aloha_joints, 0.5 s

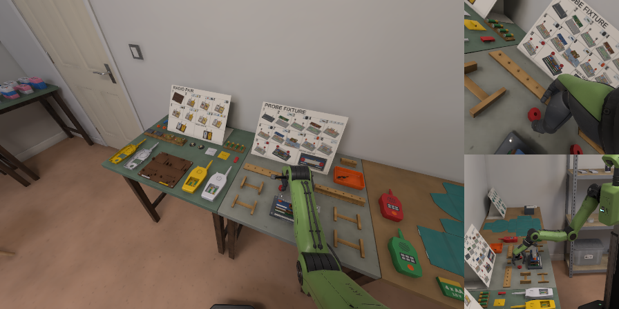R joints 26 7 79 -68 11, 631 -227 42, 0 0 -100, 98 -20 0, 27, tips 15 18 124, 15 76 125, 6 43 75, -10 41 66. Torso joints 719. Base. Camera 133 2 699, 73 2 -69, 2 -100 0
[0.452, 0.121, 1.378, -1.191, 0.185, 0.28, 0.015, 0.018, 0.124, 0.015, 0.076, 0.125, 0.006, 0.043, 0.075, -0.010, 0.041, 0.066, 0.719, 0.000, 0.000, 0.000]

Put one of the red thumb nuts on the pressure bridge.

[0.442, 0.118, 1.327, -1.129, 0.179, 0.28, 0.015, 0.019, 0.124, 0.015, 0.075, 0.125, 0.006, 0.043, 0.075, -0.010, 0.041, 0.066, 0.719, 0.000, 0.000, 0.000]
